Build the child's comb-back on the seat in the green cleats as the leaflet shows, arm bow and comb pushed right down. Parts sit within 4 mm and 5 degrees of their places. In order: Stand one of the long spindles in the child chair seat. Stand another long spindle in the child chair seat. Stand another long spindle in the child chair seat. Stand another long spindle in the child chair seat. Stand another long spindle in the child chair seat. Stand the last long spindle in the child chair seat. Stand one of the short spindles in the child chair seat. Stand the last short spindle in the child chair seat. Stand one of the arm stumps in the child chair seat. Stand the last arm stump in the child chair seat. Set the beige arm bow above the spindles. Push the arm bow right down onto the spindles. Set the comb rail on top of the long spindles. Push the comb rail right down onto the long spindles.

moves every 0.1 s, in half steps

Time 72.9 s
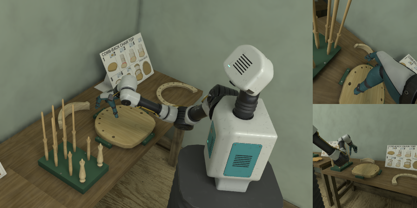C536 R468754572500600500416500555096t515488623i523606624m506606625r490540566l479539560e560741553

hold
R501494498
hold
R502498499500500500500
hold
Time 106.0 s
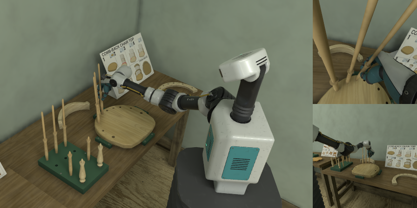C536 R455772624482596480439505579006t514535624i524556625m506556625r490543556l478542551e542725563

R501530487t502511497i498493498m500495498
R501528487t501504499i499498499m500498499
R501510493t500499500i500501500m500501500
Rt500497500i500503500m500504500
Rt500496500i500505500m500506501
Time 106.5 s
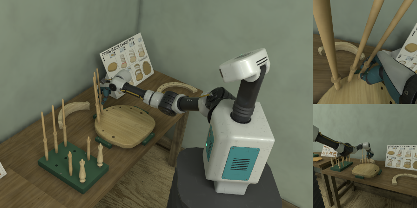C536 R455778622482596480440505579011t514532624i524559625m506558625r490543556l478542551e542726561

Rt500488499i501513499m500514500r500500503l501498502
Rt501490500i500511500m500511500r500499504l501498505
Rt501495500i500507500r500498507l500499504
Rr500499504l500499503
Rr499501503l500500502
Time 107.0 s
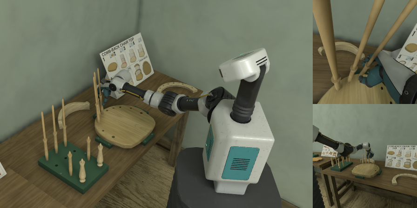C536 R455778622482596480439505579031t515523624i524570625m506570625r490541562l478539556e542726561

R504494499r500500502
R520484514r500500502l500500502
R542474529
R565474524r500499501l500500502
R581480503500502500500r500499501
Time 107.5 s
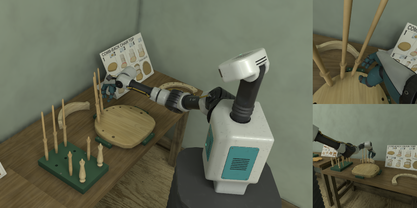C536 R464775627482596480440505580031t515524624i524570625m506570625r490541565l478539559e550726566

R580488475r500499501l501500501
R570490451
R545496427499498501500r500500501
R513498412499498504500
R483498403
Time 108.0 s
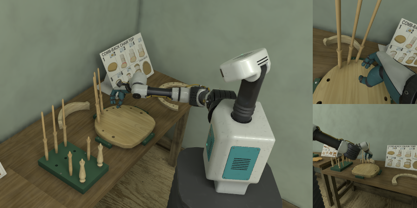C536 R475774612480596480440504580031t515524624i524570625m506570625r490540566l479539559e577723576

R463498397499500504500
R451498392499500507500
R447498391499500507500
R444498393499500507500
R439498399500500506500
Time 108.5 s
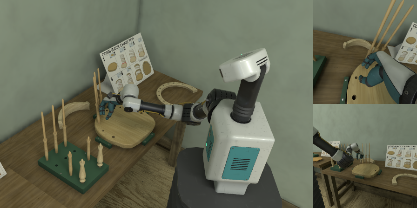C536 R462774586475595479440501580031t515524624i524570625m506570625r490540566l479539559e570740561

R432498406500500506500
R423500415500500506500
R415500424500500506500
R407498432500500506500
R403496437502500507500
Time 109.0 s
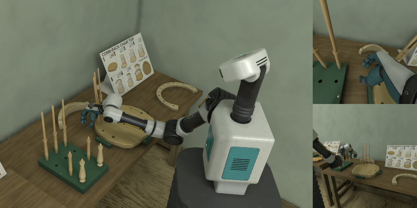C536 R441774566471593479440499580031t515524624i524570625m506570625r490540566l479539559e548748537

R401498438502500507500
R423498450
R461496474500500503500
R493496493
R504496501
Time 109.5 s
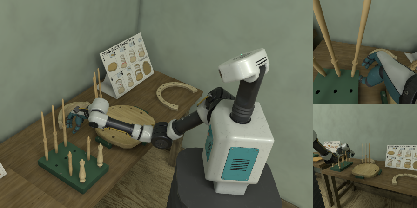C536 R427774558468593480440497580031t515524624i524570625m506570625r490540566l479539559e535744525

hold
hold
hold
hold
R500498500
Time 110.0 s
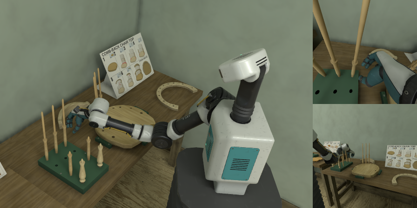C536 R427774558468593480440497580031t515524624i524570625m506570625r490540566l479539559e535744525

hold
hold
hold
R488502486
R475508474501500501500
R470510468
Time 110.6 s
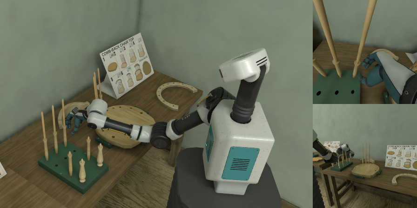C536 R425776556468592480440496580031t515524624i524570625m506570625r490540566l479539559e532743523

R474508475t500505500i500495500m500495500
R484504485
R494502492i500495500
Rt500504500i500495500m500495500
Rt500504500i500495500
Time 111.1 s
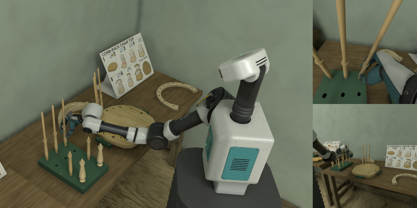C536 R421778553468592480440496580020t515529624i524564625m506564625r490540566l479539559e529741520

Ri500495500m500495500
Rt500504500i500495500m500495500
Rt500504500i500495500m500495500
Rt500504500i500495500m500495500
Rt500499500i499499500m500495500
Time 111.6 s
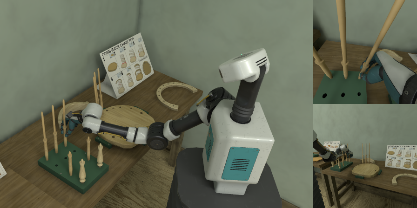C536 R421778553468592480440496580009t515533625i525557626m506557626r490540566l479539559e529741520

Rt500504499i499498499m500499499
Rt501511497i498495498m500497498r500500498l500500498
R501482499t501514496r500500497
R501460499t501512496m500496498l501500497
R503434500i499493498m500494498r500500497
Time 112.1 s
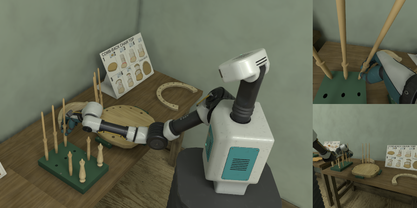C536 R421775553467592480440496580007t515535624i524557626m506557625r490540564l479539557e529741520

R507420504m500494497r500500497l501501498
R523424519t501511497r500500497l500500498
R549446547499504496500t501512496m499494497r500500497l500500498
R571470568498506493500t501513496i498493497l500500498
R578476581500506494500t502514496i498492497m499493497r500501497l500501498
